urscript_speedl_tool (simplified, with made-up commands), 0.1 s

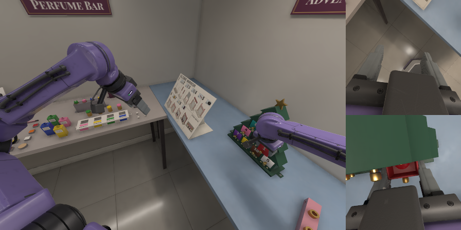R 435 491 364, 43 88 18, 39 0 -92, 53. L -129 268 387, 28 88 37, 80 0 -60, 72. Base. Camera 1468, 0 62 78, 100 0 0

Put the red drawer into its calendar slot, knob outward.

right: speedl(in_tool([0.000, 0.000, -0.004, 0.00, 0.00, 0.00]), a=5)
right: rq_move(119)
left: speedl(in_tool([0.000, 0.000, 0.000, 0.00, 0.00, 0.00]), a=5)
left: rq_move(59)
set_base([0.000, 0.000, 0.00])
